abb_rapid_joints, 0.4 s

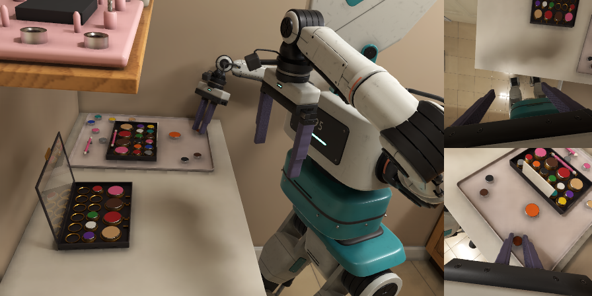R joints 108 137 -101 112 -85 81 -49, 204 -566 26, 35 16 -92, 41 -91 0, 25. L joints 126 25 -79 109 -50 101 -89, 291 64 293, 0 0 -100, 0 -100 0, 128. Torso joints 302. Base. Camera 713 643 683, -40 -78 -49, -91 40 11
T_ROB_R: MoveAbsJ [108.0,137.2,-101.2,112.4,-84.8,80.9,-48.5], vmax, fine, tool0;
T_ROB_R: g_MoveTo 25.0;
T_ROB_L: MoveAbsJ [126.1,25.3,-79.4,109.1,-49.9,101.5,-88.8], vmax, fine, tool0;
T_ROB_L: g_MoveTo 128.0;
Set_torso [302.2];
Set_base [0.0,0.0,0.0];

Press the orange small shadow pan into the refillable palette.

T_ROB_R: MoveAbsJ [107.7,134.5,-97.1,118.4,-84.0,83.1,-39.1], vmax, fine, tool0;
T_ROB_R: g_MoveTo 0.0;
T_ROB_L: MoveAbsJ [126.0,25.3,-79.5,109.2,-49.9,101.4,-88.8], vmax, fine, tool0;
Set_base [0.0,-0.1,0.0];
